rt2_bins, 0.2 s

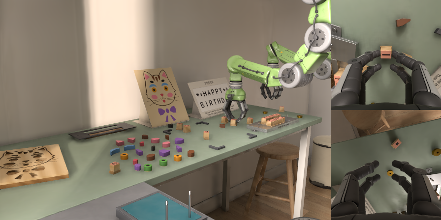R 440 -279 848, 0 0 -100, -95 30 0, 28, tips 19 -22 147, 18 22 146, -18 22 146, -18 -22 146. L 452 85 791, 1 -7 -100, 99 16 0, 21, tips 19 19 147, 18 -19 147, -18 -18 147, -18 18 147. Base. Camera -296 1433 1170, 65 -73 -22, -75 -66 0

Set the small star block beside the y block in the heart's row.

0 123 126 127 128 128 145 199 128 128 128 128 128 128 128 128 128 128 128 128 128 128 128 128 128 128 245 128 122 125 128 139 122 128 139 123 128 118 123 128 128 128
